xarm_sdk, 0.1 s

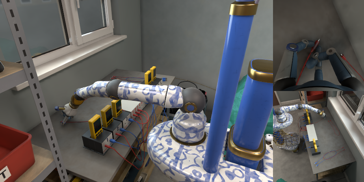R 839 31 775, 58 19 -79, 47 -87 14, 15, tips 0 -21 143, -18 -10 95, -4 3 144. Base. Camera -63 696 1501, 42 -78 -47, -89 -46 -4
arm.set_servo_cartesian([838.8, 31.2, 774.5, 169.9, -36.5, 34.4])
arm.set_gripper_position(91)
arm.move_thumb(0.0, -21.4, 143.4)
arm.move_index(-17.9, -10.1, 94.9)
arm.move_middle(-3.9, 2.9, 144.4)
base.move(0.0, 0.0, 0.0)

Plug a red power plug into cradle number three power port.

arm.set_servo_cartesian([839.1, 31.1, 773.3, 169.9, -36.4, 34.4])
arm.set_gripper_position(0)
arm.move_thumb(0.0, -2.9, 139.2)
arm.move_index(-17.8, -10.0, 95.5)
arm.move_middle(-4.1, 1.5, 143.5)
base.move(0.2, 0.0, 0.0)
